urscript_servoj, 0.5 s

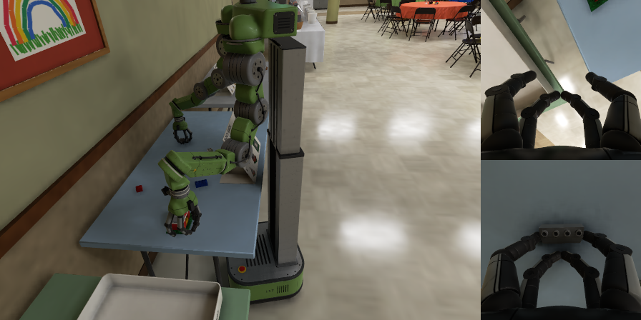R joints 45 23 24 22 157 81 -54, 425 -538 778, 0 0 -100, -97 24 0, 60, tips 18 -36 147, 18 39 147, -18 6 147, -18 -6 147. L joints 47 -11 37 90 110 159 108, 334 462 976, 0 0 -100, -72 -69 0, 76, tips 18 46 147, 18 -46 146, -18 -8 147, -18 8 147. Torso joints 834. Base. Camera 205 1171 1680, -8 -84 -54, -99 13 -6
servoj([0.7812, 0.4025, 0.4108, 0.3810, 2.7419, 1.4110, -0.9395]) # right
rq_move(134) # right
set_thumb([0.018, -0.036, 0.147]) # right
set_index([0.018, 0.039, 0.147]) # right
set_middle([-0.018, 0.006, 0.147]) # right
set_ring([-0.018, -0.006, 0.147]) # right
servoj([0.8118, -0.1836, 0.6513, 1.5749, 1.9246, 2.7836, 1.8765]) # left
rq_move(101) # left
set_thumb([0.018, 0.046, 0.147]) # left
set_index([0.018, -0.046, 0.146]) # left
set_middle([-0.018, -0.008, 0.147]) # left
set_ring([-0.018, 0.008, 0.147]) # left
set_torso([0.834])
set_base([0.000, 0.000, 0.0000])

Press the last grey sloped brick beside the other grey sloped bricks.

servoj([0.7772, 0.3208, 0.5153, 0.4206, 2.7123, 1.4899, -0.9649]) # right
rq_move(170) # right
set_thumb([0.018, -0.009, 0.138]) # right
set_index([0.018, 0.000, 0.134]) # right
set_middle([-0.018, -0.030, 0.123]) # right
set_ring([-0.018, 0.030, 0.123]) # right
set_index([0.018, -0.046, 0.147]) # left
set_ring([-0.018, 0.007, 0.147]) # left
